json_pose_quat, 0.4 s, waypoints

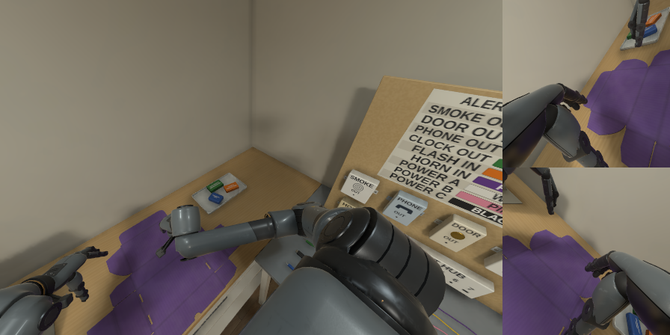R 523 -57 139, 3 1 -100, 98 21 3, 96, tips 17 -13 122, 29 106 123, 6 107 125, -18 107 121. L 585 187 136, 9 -4 -99, -86 50 -10, 96, tips 17 13 122, 29 -106 123, 6 -107 125, -18 -107 121. Base. Head -42 40. Camera 113 -56 731, 56 -51 -65, -67 -74 0
{"right": {"position": [0.523, -0.057, 0.139], "rotation": [0.007, 0.627, 0.779, 0.012], "gripper": 0.096, "thumb": [0.017, -0.013, 0.122], "index": [0.029, 0.106, 0.123], "middle": [0.006, 0.107, 0.125], "ring": [-0.018, 0.107, 0.121]}, "left": {"position": [0.585, 0.187, 0.136], "rotation": [0.031, -0.500, 0.864, -0.041], "gripper": 0.096, "thumb": [0.017, 0.013, 0.122], "index": [0.029, -0.106, 0.123], "middle": [0.006, -0.107, 0.125], "ring": [-0.018, -0.107, 0.121]}, "base": [0.000, 0.000, 0.000], "head": [-0.738, 0.703]}

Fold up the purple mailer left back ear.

{"right": {"position": [0.523, -0.059, 0.139], "index": [0.029, 0.106, 0.124]}, "left": {"position": [0.585, 0.186, 0.136], "rotation": [0.032, -0.500, 0.864, -0.040]}, "base": [-0.001, 0.000, 0.100]}
